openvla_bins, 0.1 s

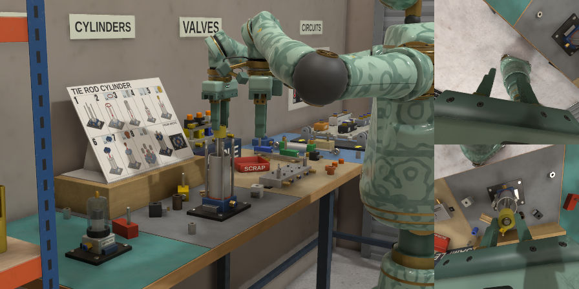R 8 -54 1602, 0 98 20, -54 16 -82, 32. L 95 -32 1290, 0 98 20, 14 -20 97, 44. Base. Camera 506, 0 -98 -20

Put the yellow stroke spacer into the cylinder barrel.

128 136 130 128 128 128 65 128 128 128 128 128 128 102 128 128 128
